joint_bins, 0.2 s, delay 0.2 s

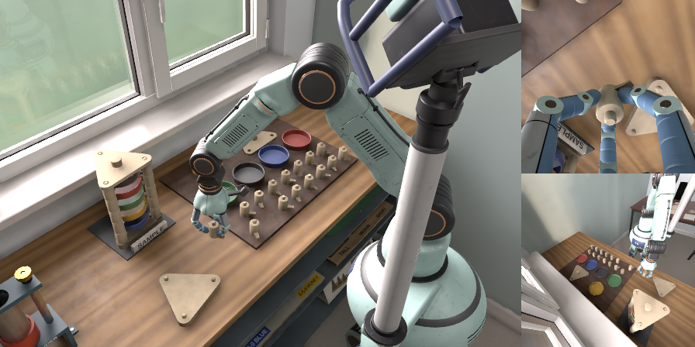R joints -27 34 104 -3 38 -89, 440 230 116, 0 0 -100, -48 88 0, 23, tips 0 -18 146, 18 11 146, -17 10 146. Torso joints 318. Base. Camera -195 761 1041, 50 -56 -66, -74 -67 2

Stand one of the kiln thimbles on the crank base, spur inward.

116 143 101 130 142 133 15 128 128 128 128 128 128 128 128 128 128 128 128 128
